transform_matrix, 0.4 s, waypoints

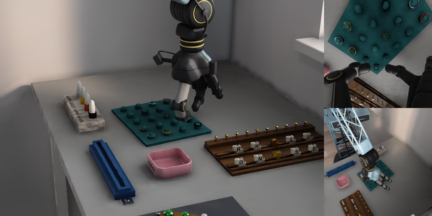R 718 18 824, 2 3 -100, 63 78 4, 36, tips 0 -31 158, 30 125 157, 0 28 160, -30 122 159. Base. Camera 376 -1213 1390, 19 90 -40, 98 -21 0
matrix: -0.777 0.630 0.021 0.718 0.630 0.776 0.030 0.018 0.003 0.036 -0.999 0.824; gripper: 0.036; thumb: 0.000 -0.031 0.158; index: 0.030 0.125 0.157; middle: 0.000 0.028 0.160; ring: -0.030 0.122 0.159
base: 0.000 0.000 0.000

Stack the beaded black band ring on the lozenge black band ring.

matrix: -0.776 0.630 0.026 0.736 0.631 0.776 0.028 0.004 -0.003 0.038 -0.999 0.820; thumb: 0.000 -0.030 0.158; index: 0.030 0.124 0.157; ring: -0.030 0.125 0.156
base: 0.000 0.000 -0.001
